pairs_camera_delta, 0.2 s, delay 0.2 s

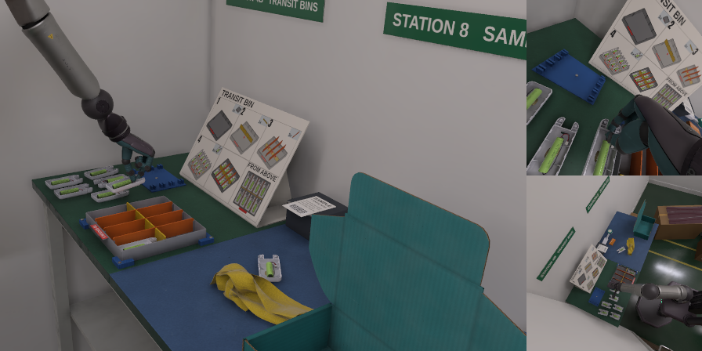R -341 5 1503, -11 94 33, 85 -8 52, 0, tips 15 37 124, 17 51 125, 7 44 64, -10 42 57, -22 41 52. Base. Camera 651, 5 -93 -37

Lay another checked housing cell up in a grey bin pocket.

position x=+18 y=+17 z=-74 rotation rx=+0.4 ry=+1.8 rz=+0.0 thumb thumb_x=+0 thumb_y=+6 thumb_z=-1 index index_x=+1 index_y=-5 index_z=-2 middle middle_x=+0 middle_y=+0 middle_z=+0 ring ring_x=-1 ring_y=+0 ring_z=+1 little little_x=+0 little_y=+0 little_z=+0 | base forward=+0 left=+0 turn_left=+0.0
